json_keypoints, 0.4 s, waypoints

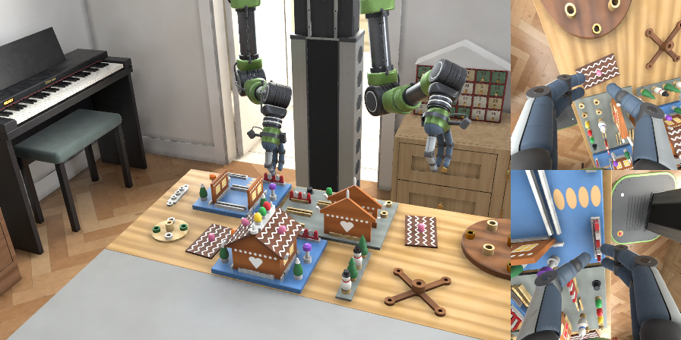R 386 -15 77, -7 1 -100, -100 -1 7, 14, tips 0 -16 145, 12 15 146, -12 15 147. L 449 489 205, 17 12 -98, 95 -29 12, 30, tips 0 24 145, 12 -23 146, -12 -24 147. Base. Camera 1863 635 951, -79 -39 -48, -41 91 -7
{"right": {"points": [394.1, -16.4, 196.8, 402.5, -15.3, 76.0, 368.9, -15.5, 78.3], "thumb": [0.0, -15.8, 145.4], "index": [11.5, 14.9, 146.4], "middle": [-11.5, 15.1, 147.0]}, "left": {"points": [428.5, 474.0, 322.0, 472.4, 481.7, 207.8, 424.7, 496.3, 201.5], "thumb": [0.0, 24.0, 145.0], "index": [11.5, -23.0, 146.3], "middle": [-11.5, -23.7, 146.8]}, "base": [0.0, 0.0, 0.000]}

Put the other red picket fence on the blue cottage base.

{"right": {"points": [435.9, 63.3, 223.5, 450.8, 63.3, 103.0, 414.8, 63.1, 104.0], "thumb": [0.0, -16.6, 145.4], "index": [11.5, 15.0, 146.5], "middle": [-11.5, 16.1, 147.0]}, "left": {"points": [428.8, 474.5, 321.6, 472.7, 482.0, 207.4, 424.9, 496.7, 201.1], "thumb": [0.0, 24.1, 145.0], "index": [11.5, -22.4, 146.2]}}
